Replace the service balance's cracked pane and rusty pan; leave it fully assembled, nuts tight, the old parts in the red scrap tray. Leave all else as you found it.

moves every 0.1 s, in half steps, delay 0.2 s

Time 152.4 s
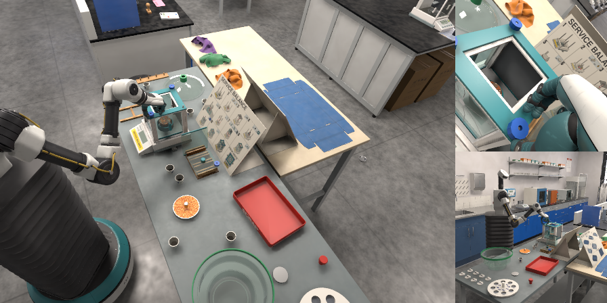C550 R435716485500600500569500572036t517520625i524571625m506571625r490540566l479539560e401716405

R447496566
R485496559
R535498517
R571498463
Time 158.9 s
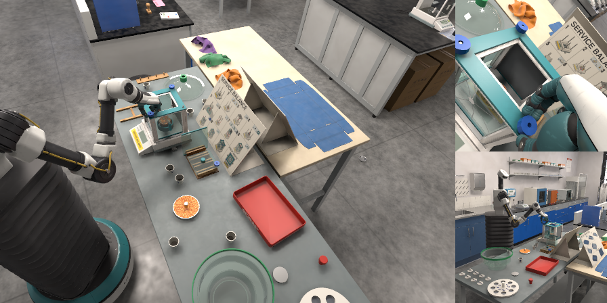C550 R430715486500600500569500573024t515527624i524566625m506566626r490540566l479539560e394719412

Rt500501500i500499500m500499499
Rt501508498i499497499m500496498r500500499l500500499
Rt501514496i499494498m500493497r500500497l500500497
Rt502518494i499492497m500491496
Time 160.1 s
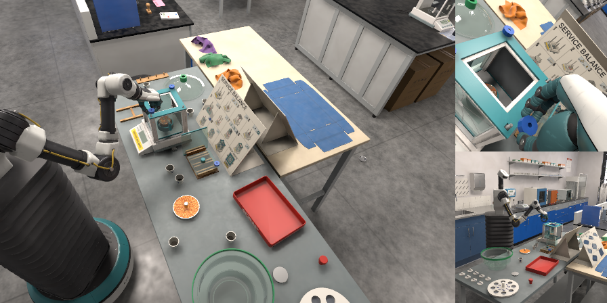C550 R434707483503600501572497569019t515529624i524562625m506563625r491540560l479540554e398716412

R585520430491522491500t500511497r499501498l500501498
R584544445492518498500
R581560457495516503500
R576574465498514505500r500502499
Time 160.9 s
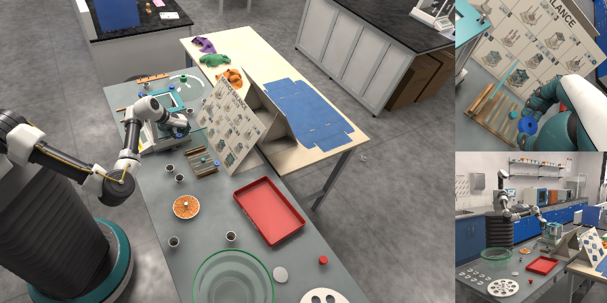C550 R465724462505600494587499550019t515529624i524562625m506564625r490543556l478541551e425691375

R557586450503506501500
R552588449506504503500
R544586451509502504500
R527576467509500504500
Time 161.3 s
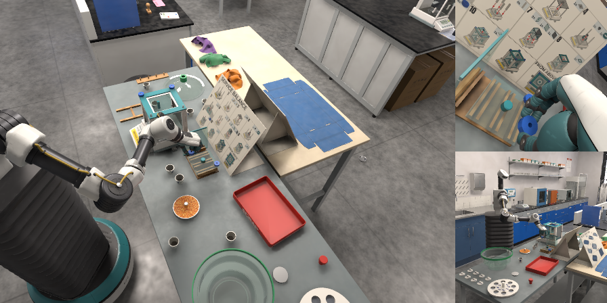C550 R478742453503600495589500545018t515529624i524562625m506563625r490543556l478541551e425689369

R510556485
R500530500
Rt501510498i499496499m500494498
R496498502
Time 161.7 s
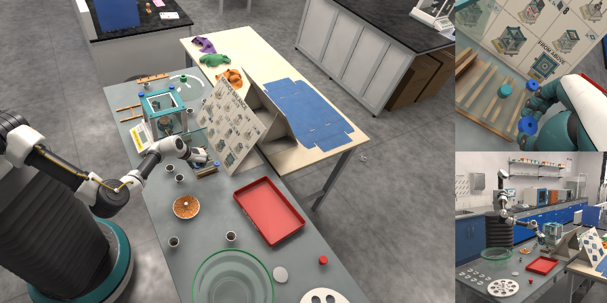C550 R483756448500600500589500545018t514529624i524562625m506563625r490543556l478541551e422692366

Rt501511497
hold
hold
hold
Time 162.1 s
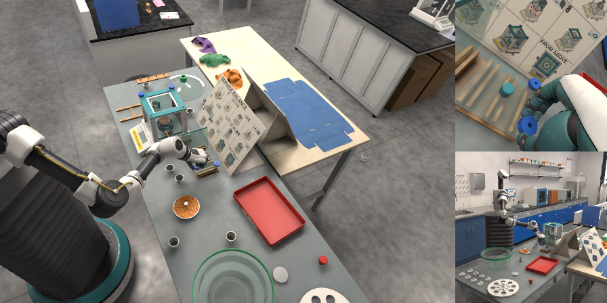C550 R482757448500600500589500545019t514529624i523562625m507564625r490543556l478541551e420694367

R497496504
R496496505
hold
hold
R497496499
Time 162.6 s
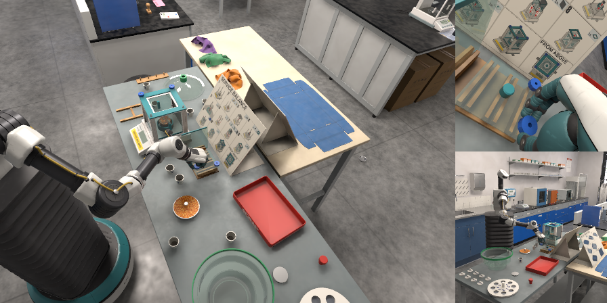C550 R482757449500600500589500545019t515529624i523562625m507564625r490543556l478541551e420695367

hold
R499508498
R499530498
R499542498
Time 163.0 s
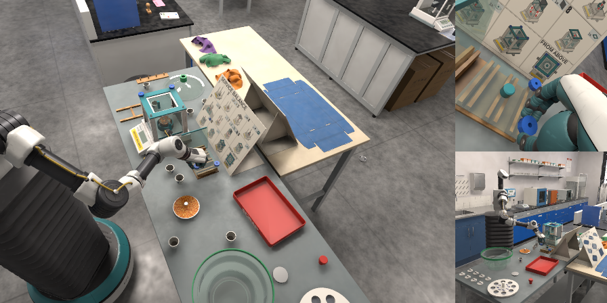C550 R482756448500600500589500545019t515529624i523562625m507564625r490543556l478541551e420695367

R499538498
R500522500
hold
hold
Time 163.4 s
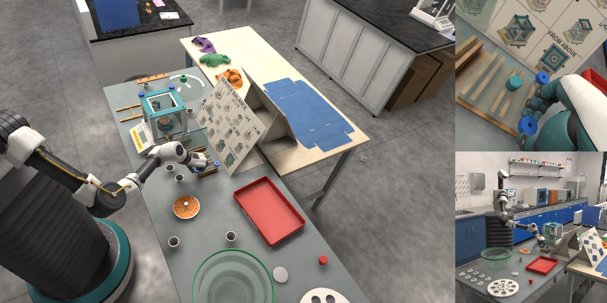C550 R483764448500600500589500545019t515529624i523562625m507564625r490543556l478541551e417701370

Rt502513496i500495498m499492497
Rt502511497m499493497
Rt501508498i500497499m499495498
Rt500503499i499499500m500498499
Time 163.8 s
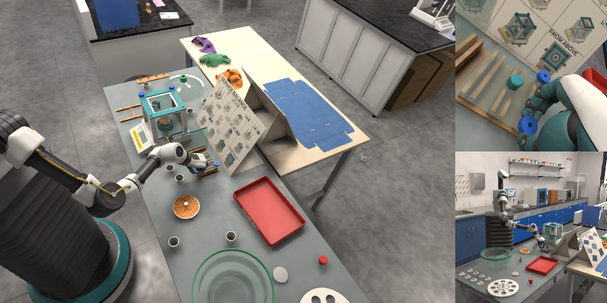C550 R483765448500600500589500545018t515529624i524562625m506563625r490543556l478541551e416702370

Rt500499500i499501500m501501500
Rt500497500i499503500m501504500
Rt500495500i500505500m501505500
Rt500494500i500508500m500507500r500498504l500500503
Rt500497500i500506500l500499503
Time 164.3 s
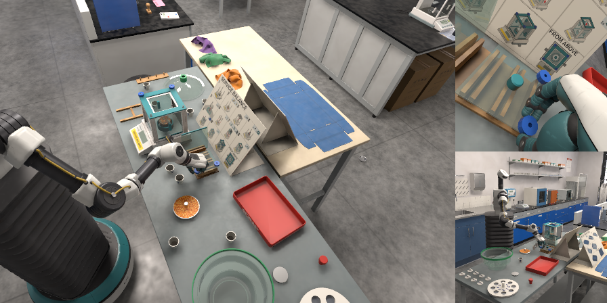C550 R483765448500600500589500545024t515527624i523564625m507566625r490543556l478541551e416702370

Rm499504500r500498507l501498506
Rr500500504l500499504
Rr500500504l500500503
Rm500499500l500500502
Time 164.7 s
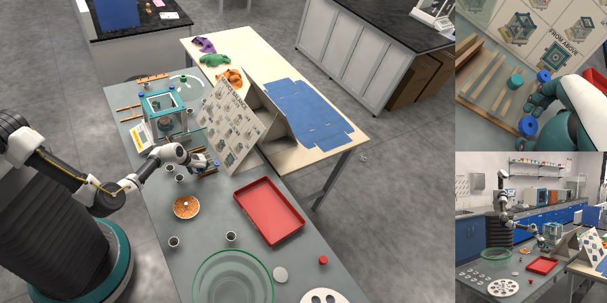C550 R483765448500600500589500545034t515522624i523571625m506572625r490541562l479540556e416702370

Rr500500502
Rr500500502
Rl500500501
R497486499t500498500i500502500m500502500r500499501
R496466502
R490438510496498497500
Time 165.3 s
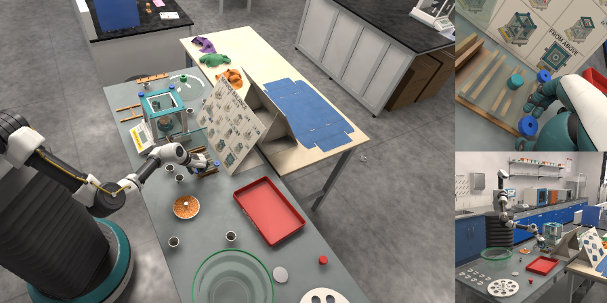C550 R483765448500600500589500545034t515523624i523571625m506571625r490541566l478540559e416702370

R480414525493494492500
R469398542492490493500
R460396552494490497500
R453400560496490500500
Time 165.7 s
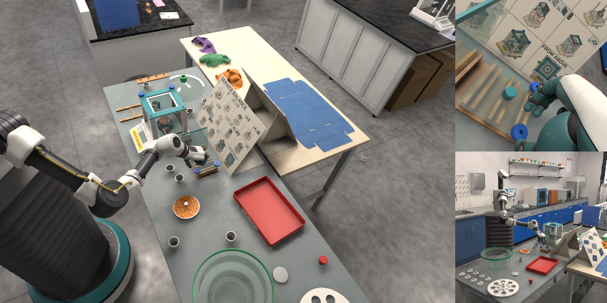C550 R480750452504600497588498548037t515521624i523573625m506573625r490540566l478540559e421694368

R448404563498488501500
R444410563499486498500
R440412561500484496500
R435412561502484492500
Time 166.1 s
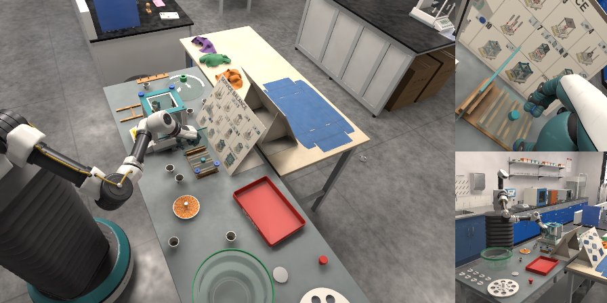C550 R471734462504600496584499554037t515521624i523573625m506573625r490540566l478540559e423693373

R434414559503484489500
R430416559505484488500
R426416561508484489500
R423424563508484493500
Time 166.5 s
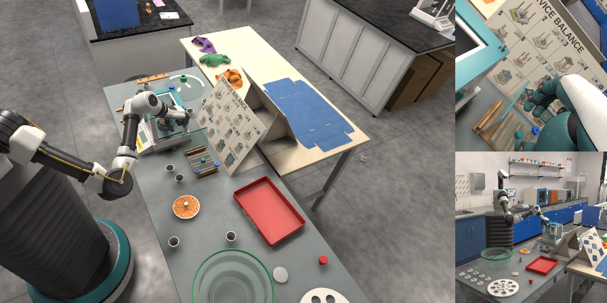C550 R459717473511599498578493562037t515521624i523573625m506573625r490540566l478540559e419701384

R419434565505480497500
R420450570504474503500
R423466572502468508500
R431480573499464514500
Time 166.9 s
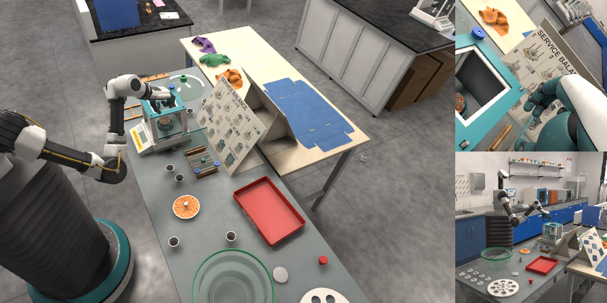C550 R444703486514599504569487571037t515521624i523573625m506573625r490540566l478540559e407711406

R440492570497462515500
R446500564497462515500
R451506559500462516500
R451508557500462516500
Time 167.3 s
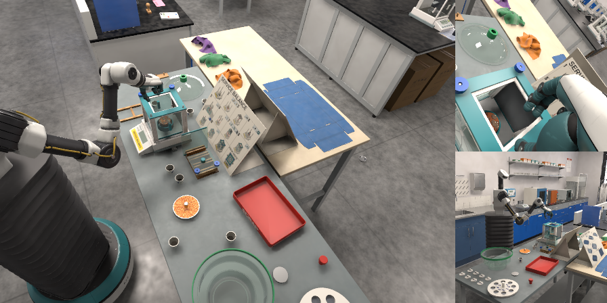C550 R431701500504600506551493586037t515521624i523573625m506573625r490540566l478540559e397712424

R452512554501462513500
R450518555499462510500
R450526558498462505500
R456532552498470496500
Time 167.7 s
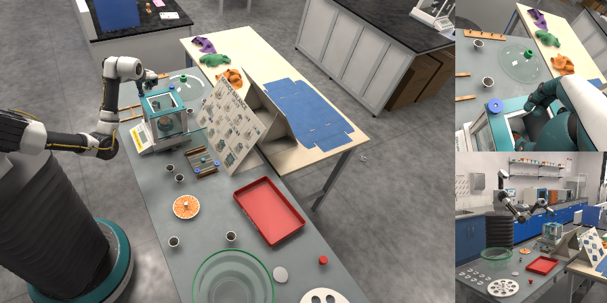C550 R422703511493600504528498596037t515521624i523573625m506573625r490540566l478540559e394709432

R465536535497482486500
R477536517497492481500
R489538504
R497532499
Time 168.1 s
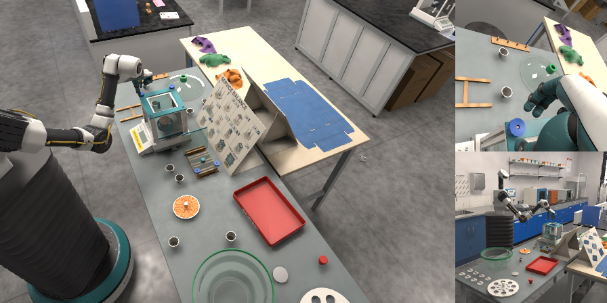C550 R414710520497600501510500599037t515521624i523573625m506573625r490540566l478540559e386708439

R499518498
hold
hold
hold
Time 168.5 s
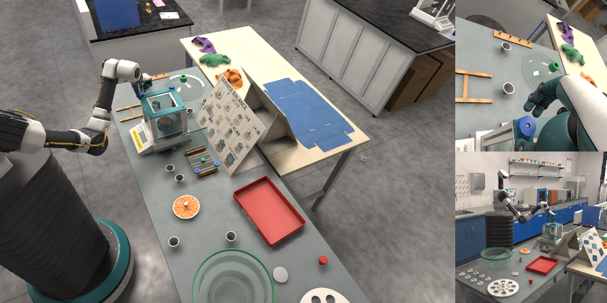C550 R414716520500600500509500600037t515521624i523573625m506573625r490540566l478540559e382711438

hold
hold
R495494496
hold
hold
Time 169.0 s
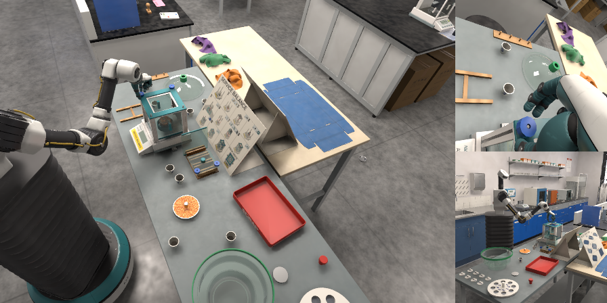C550 R414716520500600500509500600037t515521624i523573625m506573625r490540566l478540559e381711438

hold
R476498502i500501500
R457498505t501505500i500499500m500498500
R462498514t500502500i500498500
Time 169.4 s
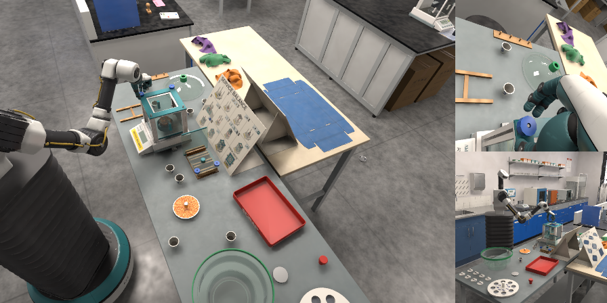C550 R413716520500600500510500600037t515521624i523573625m506573625r490540566l478540559e381711438

R490498519t501505500m500498500r500500499l501500500
R543498511t500499500r499500500l501499501
R581496494r500500501
R569496468r500500501
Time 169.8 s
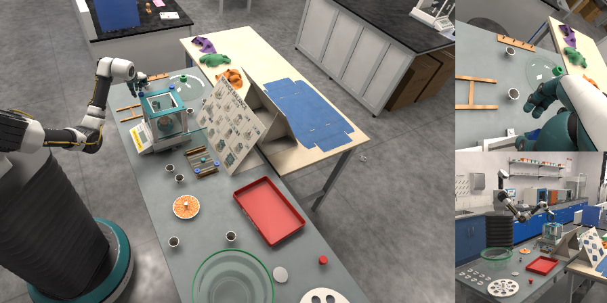C550 R409716523500600500509500600032t515525624i523571625m506571625r490540566l479540559e376711440

R528496455t493503500
R456498470t497502500
R413496496
R421496527
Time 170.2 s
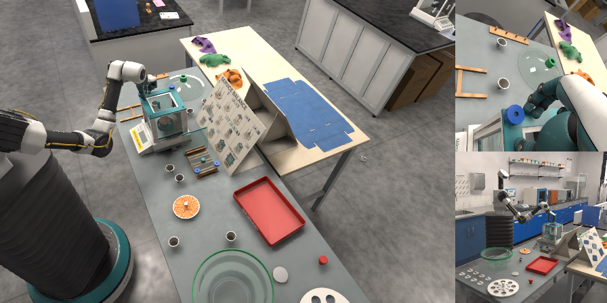C550 R419716517500600500510500600034t516522624i523571625m506571625r490540567l479539560e387710436

R466496542i501497500
R539496529
R585498501
R574498468500500500500
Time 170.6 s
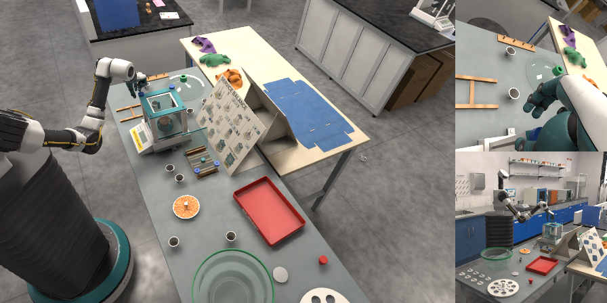C550 R408716523500600500509500600034t515522624i524571625m506571625r490540567l479539560e376711440

R528496455
R453498469
R409496496
R420496528i500499500
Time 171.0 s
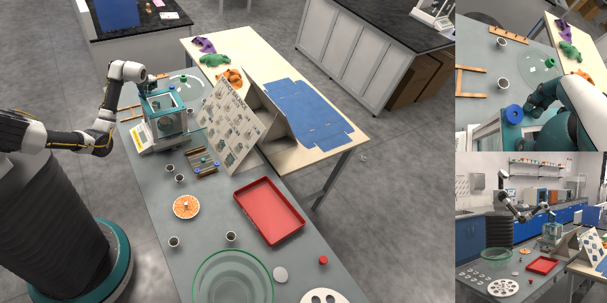C550 R419716517500600500510500600034t515522624i524571625m506571625r490540567l479539560e387710436

R468496541
R541496528
R585498501
R572498469
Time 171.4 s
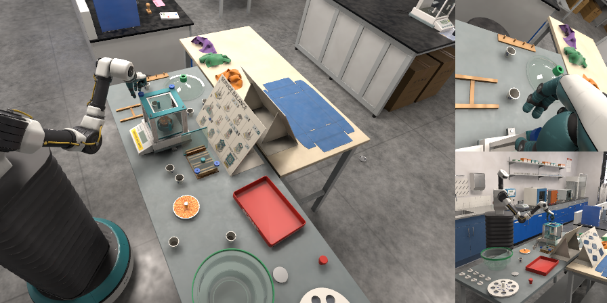C550 R408716523500600500509500600034t515522624i524571625m506571625r490540567l479539560e376711440

R526496456
R453496469
R410496495
R420496528
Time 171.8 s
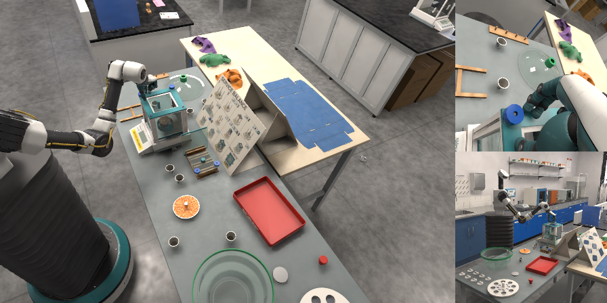C550 R419716517500600500510500600034t515523624i524571625m506571625r490540567l479539560e387710436

R466498542
R539496529
R584498499
R574496468
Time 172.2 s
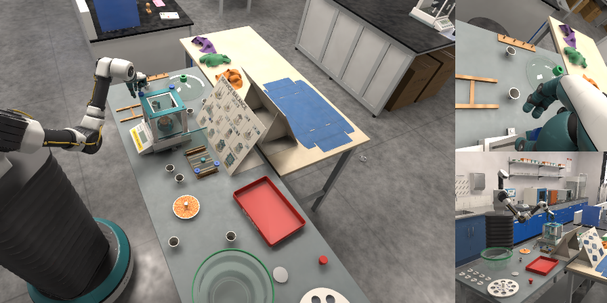C550 R408716523500600500509500600034t515522624i524571625m506571625r490540567l479539560e376711440

R528496455
R454498471
R409496496
R420496528
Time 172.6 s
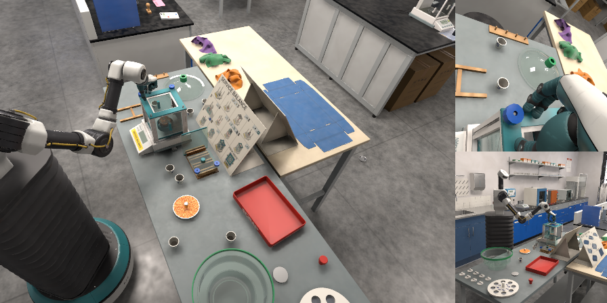C550 R418716517500600500510500600034t515522624i524572626m506571625r490540567l479539560e385711435

R468496541
R539496529
R585498501
R572498469
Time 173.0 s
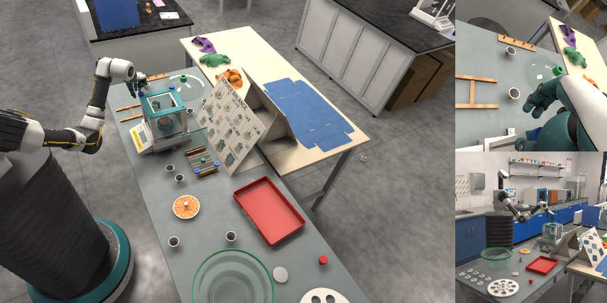C550 R408716523500600500509500600034t515522624i524571625m506571625r490540567l479539560e376711440

R528496455
R455496468
R410496495
R421496527
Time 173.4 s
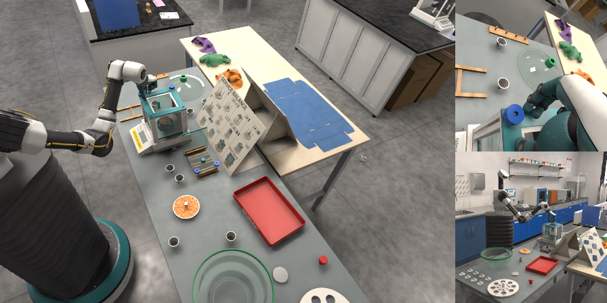C550 R419716517500600500510500600034t515522624i524571625m506571625r490540567l479539560e387710436

R466496542
R539494529
R583498502
R572498469
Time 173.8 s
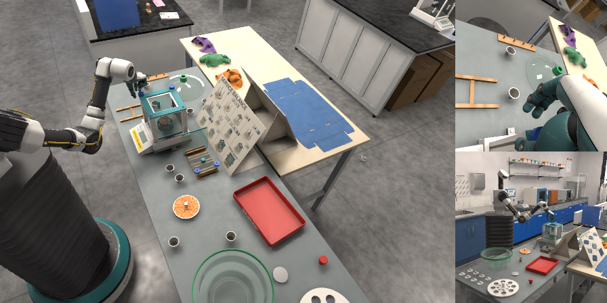C550 R408716523500600500509500600034t515522624i524571625m506571625r490540567l479539560e376711440

R528496455
R456496470
R412496494
R426496516
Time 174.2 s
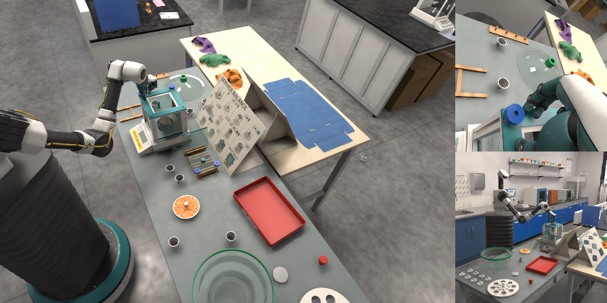C550 R419716517500600500510500600034t515522624i524571625m506571625r490540567l479539560e387710436

R476496518
R520494512
R535498501
R526498497
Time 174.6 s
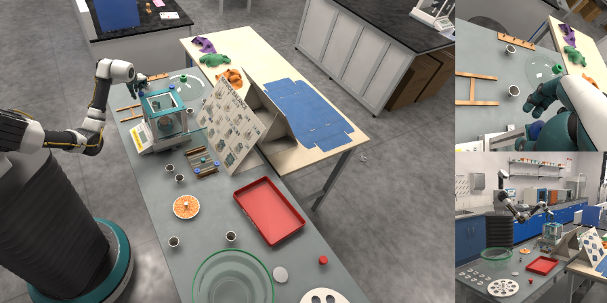C550 R409715520501600500509500600034t515522624i524571625m506571625r490540567l479539560e377712438

hold
hold
hold
hold
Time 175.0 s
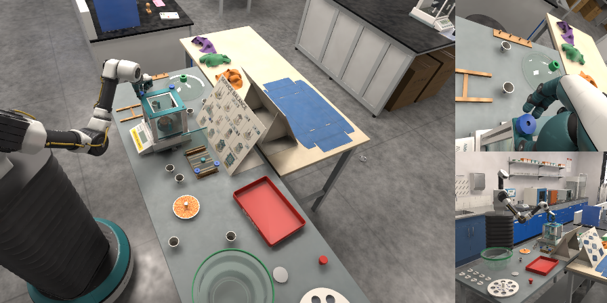C550 R414716520500600500509500600034t515522624i524571625m506571625r490540567l479539560e382711438

hold
hold
R499498498
R499498498
